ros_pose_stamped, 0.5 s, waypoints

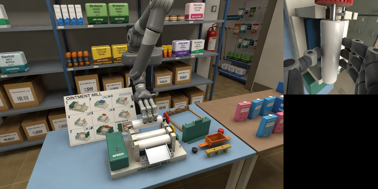R 537 122 172, 63 29 -72, 66 29 69, 42, tips 0 -33 175, 30 32 178, 0 32 178, -30 32 178. Base. Camera 1247 193 664, -89 -13 -43, -13 99 -3
pose: {position: {x: 0.5366, y: 0.1220, z: 0.1723}, orientation: {x: 0.504, y: 0.779, z: 0.315, w: 0.202}}
gripper: {position: 0.0417}
thumb: {thumb_x: 0.0000, thumb_y: -0.0329, thumb_z: 0.1750}
index: {index_x: 0.0303, index_y: 0.0321, index_z: 0.1778}
middle: {middle_x: 0.0000, middle_y: 0.0321, middle_z: 0.1782}
ring: {ring_x: -0.0303, ring_y: 0.0321, ring_z: 0.1781}
base: {forward: 0.0000, left: 0.0000, turn_left: 0.000}

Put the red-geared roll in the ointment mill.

pose: {position: {x: 0.5372, y: 0.1231, z: 0.1652}, orientation: {x: 0.504, y: 0.778, z: 0.316, w: 0.202}}
gripper: {position: 0.0269}
thumb: {thumb_x: 0.0000, thumb_y: -0.0034, thumb_z: 0.1639}
index: {index_x: 0.0303, index_y: 0.0157, index_z: 0.1729}
middle: {middle_x: 0.0000, middle_y: 0.0167, middle_z: 0.1741}
ring: {ring_x: -0.0303, ring_y: 0.0159, ring_z: 0.1737}
base: {forward: 0.0008, left: 0.0000, turn_left: 0.000}
